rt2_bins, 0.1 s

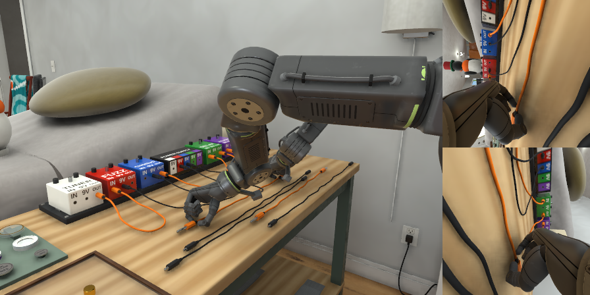R 574 -217 762, 0 -64 -76, 100 0 0, 7, tips 14 25 90, 15 54 91, 6 37 62, -8 34 55, -18 33 50. L 587 196 761, 4 64 -76, -100 6 0, 7, tips 14 -25 90, 15 -53 91, 6 -36 63, -8 -34 55, -18 -33 50. Base. Camera 98 725 1135, 59 -77 -25, -79 -61 -1

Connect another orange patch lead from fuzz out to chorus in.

0 128 128 128 128 128 128 233 128 128 128 128 128 128 128 128 128 128 128 128 128 128 128 128 128 128 128 128 128 232 128 128 128 128 128 128 128 128 128 128 128 128 128 128 128 128 128 128
